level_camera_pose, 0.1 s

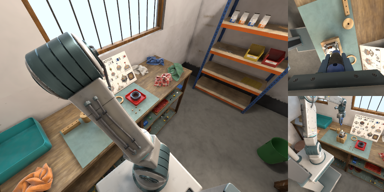R -300 485 471, -1 100 -1, -59 0 81, 31. Base. Camera 781, 0 73 68, 100 0 0
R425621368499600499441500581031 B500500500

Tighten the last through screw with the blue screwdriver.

R425622368499600499481501598021
